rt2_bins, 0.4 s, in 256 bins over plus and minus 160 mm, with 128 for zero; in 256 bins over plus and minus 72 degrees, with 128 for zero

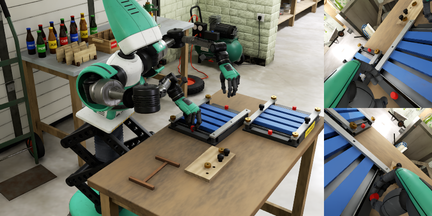R 409 4 50, 6 -1 -100, 99 -14 6, 8, tips 15 35 123, 25 58 125, 7 59 125, -10 43 56, -22 42 51. L 472 282 105, 6 -3 -100, -79 61 -7, 34, tips 15 -22 124, 24 -71 125, 6 -71 125, -10 -40 66, -22 -39 60. Base. Camera 995 -1469 940, -40 80 -45, 90 44 0

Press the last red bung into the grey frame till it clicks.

0 128 128 121 128 128 128 255 128 128 128 128 128 128 128 128 128 128 128 128 128 128 128 128 128 128 128 128 128 165 128 128 128 128 128 128 128 128 128 128 128 128 128 128 128 128 128 128
